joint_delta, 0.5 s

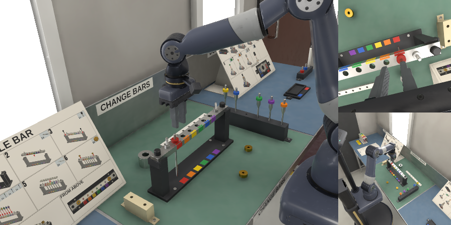R joints -24 28 80 0 72 24, 476 189 215, 1 0 -100, -1 100 0, 24. Torso joints 530. Base. Camera -71 863 712, 58 -67 -47, -77 -63 -6

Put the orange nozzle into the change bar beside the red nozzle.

R644369650501483356500 B500500500
